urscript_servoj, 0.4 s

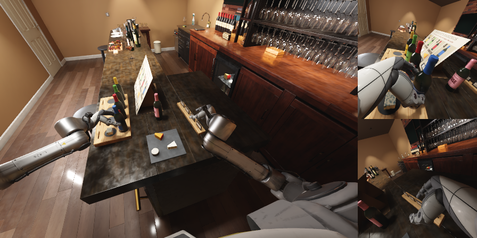R joints 9 38 -26 131 -9 -75 120, 605 -271 171, 68 46 -57, 57 -82 0, 30, tips 13 19 134, 16 83 135, 7 47 80, -11 43 71. L joints 50 52 -67 93 39 -18 97, 751 129 109, 8 -77 -63, -100 -9 0, 46, tips 13 -19 134, 27 -82 135, 7 -81 135, -12 -47 60. Torso joints 930. Base. Head -18 44. Camera 134 -26 633, 68 -23 -69, -31 -95 0
servoj([0.1556, 0.6678, -0.4556, 2.2872, -0.1516, -1.3174, 2.0950]) # right
rq_move(181) # right
set_thumb([0.013, 0.019, 0.134]) # right
set_index([0.016, 0.083, 0.135]) # right
set_middle([0.007, 0.047, 0.080]) # right
set_ring([-0.011, 0.043, 0.071]) # right
servoj([0.8741, 0.9047, -1.1755, 1.6225, 0.6876, -0.3229, 1.6906]) # left
rq_move(142) # left
set_thumb([0.013, -0.019, 0.134]) # left
set_index([0.027, -0.082, 0.135]) # left
set_middle([0.007, -0.081, 0.135]) # left
set_ring([-0.012, -0.047, 0.060]) # left
set_torso([0.930])
set_base([0.000, 0.000, 0.0000])
set_head([-0.3204, 0.7629])

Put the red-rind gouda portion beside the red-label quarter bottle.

set_thumb([0.013, 0.018, 0.134]) # right
rq_move(91) # left
set_thumb([0.012, -0.010, 0.134]) # left
set_index([0.026, -0.093, 0.135]) # left
set_middle([0.007, -0.092, 0.135]) # left
set_ring([-0.011, -0.043, 0.070]) # left
set_base([0.000, 0.000, -0.0002])
